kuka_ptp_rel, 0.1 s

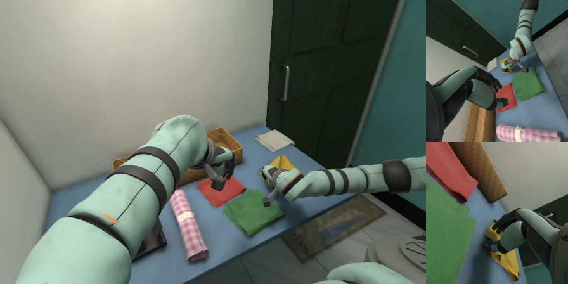R joints 59 3 -59 80 25 -118 111, 547 49 799, 31 -24 -92, 94 -10 34, 27, tips 12 20 104, 18 59 105, 3 60 105. L joints 83 105 -69 123 134 -53 -18, 439 274 1005, 10 -1 -99, -47 88 -6, 23, tips 12 -22 105, 18 -57 105, 4 -57 105. Torso joints 196. Base. Camera 88 427 1370, 77 -31 -56, -42 -91 -8

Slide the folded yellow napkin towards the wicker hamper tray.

R: PTP_REL {A1 0.05, A2 0.03, A3 -0.03, A4 -0.13, A5 -0.02, A6 0.18, A7 -0.04}
R: GRIP(28.3)
L: GRIP(22.9)
